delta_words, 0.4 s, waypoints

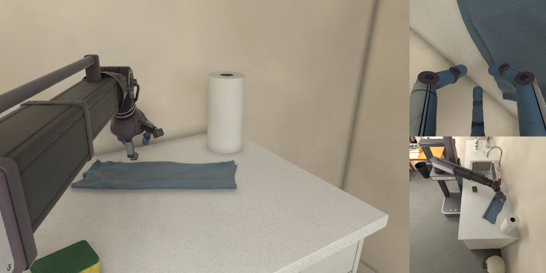R -188 358 826, 1 83 56, -83 31 -46, 40, tips 0 -28 147, 24 14 147, -24 14 147. Camera 1330, 0 37 93, 100 -1 0

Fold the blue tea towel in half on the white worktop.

R right 182 down 3 away 15 tipnear 1 ccw 4 tipright 3 close 1i500500500m500500500
